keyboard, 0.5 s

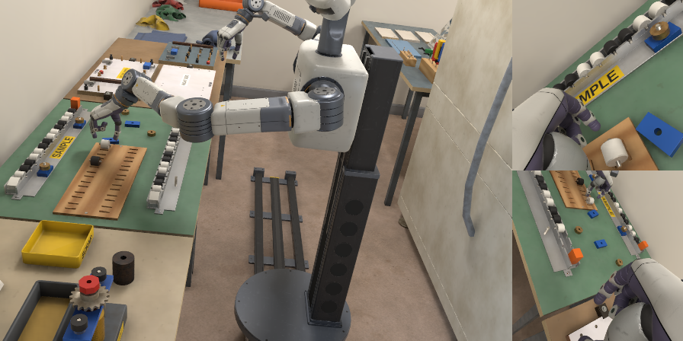R -36 588 1952, 0 100 0, -77 0 -63, 25, tips 15 19 124, 15 75 125, 6 43 74, -10 40 66, -21 39 59. L -400 765 1523, 0 100 0, 100 0 0, 33, tips 15 -14 124, 15 -79 126, 7 -44 74, -10 -40 66, -22 -40 59. Base. Camera 813, 6 48 88, 99 -12 0

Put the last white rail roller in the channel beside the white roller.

L> a1 f14 x7 thumb 0 -5 0 index 0 5 0
